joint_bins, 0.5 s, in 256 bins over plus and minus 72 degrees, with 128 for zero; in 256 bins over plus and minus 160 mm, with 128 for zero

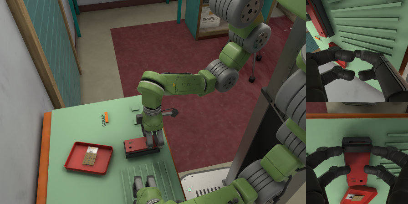R joints -21 -37 57 95 128 143 52, 359 -74 878, 6 9 -99, -7 99 8, 46, tips 19 -31 131, 18 32 131, -18 19 127, -18 -20 127. L joints 18 -22 40 97 97 -141 -42, 430 140 911, 20 -61 -77, 16 79 -59, 0, tips 0 0 147, 18 -11 108, -18 -11 109, -18 11 109. Torso joints 724. Base. Camera 434 463 1664, -11 -67 -73, -98 18 -2

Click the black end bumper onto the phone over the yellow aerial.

124 129 129 125 123 129 130 64 128 128 128 128 128 128 128 128 128 128 128 128 128 128 128 128 128 128 128 1 128 128 128 128 128 128 128 128 128 128 128 128 128 128 128 128
